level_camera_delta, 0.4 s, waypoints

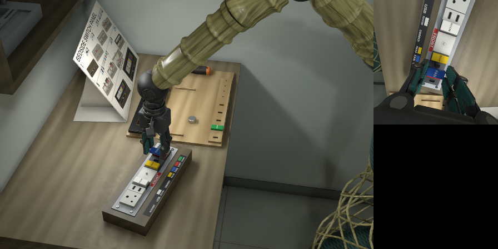R -89 976 1022, 0 100 0, -92 0 39, 41. Base. Camera 1868, 0 65 76, 100 0 0

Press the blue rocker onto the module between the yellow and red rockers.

R498514496500500500490 B500500500
